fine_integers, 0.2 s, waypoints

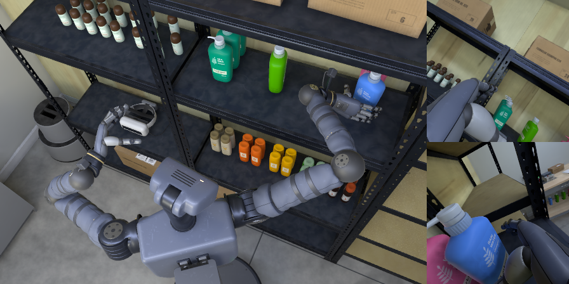R 348 -711 101, 39 -79 -48, -89 -45 0, 96, tips 15 -27 114, 21 118 117, 4 119 118, -12 118 115, -29 119 90. L 347 92 273, 20 -97 -11, -92 -15 -37, 96, tips 15 12 123, 21 -106 124, 4 -106 125, -13 -107 122, -28 -104 102. Camera -379 -96 1288, 50 -4 -86, -22 -97 -8
34782,-71061,10131,19721,-12179,11750,9600,1486,-2697,11386,2087,11761,11733,387,11855,11817,-1245,11839,11504,-2867,11870,9046,34701,9156,27295,12608,-15058,15507,9600,1500,1195,12310,2112,-10563,12425,398,-10616,12531,-1257,-10692,12153,-2816,-10436,10223

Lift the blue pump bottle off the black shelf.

35692,-73058,9640,19695,-12224,11728,9600,1487,-3197,11090,2087,11158,12080,387,11305,12112,-1244,11236,11851,-2819,11577,9338,34697,9143,27314,12605,-15062,15502,9600,1500,1195,12310,2112,-10563,12425,398,-10616,12531,-1257,-10692,12153,-2816,-10436,10223
